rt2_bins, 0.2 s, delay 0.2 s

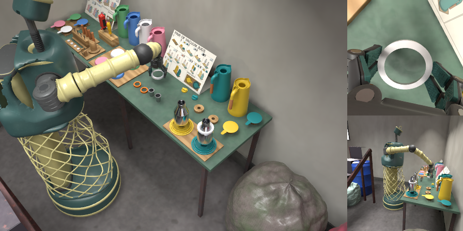R 686 319 55, 2 1 -100, 92 -40 2, 95. Base. Camera 472 -1505 1665, 12 65 -75, 98 -19 -1

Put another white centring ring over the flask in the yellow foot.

0 133 95 146 128 128 128 61 128 128 128
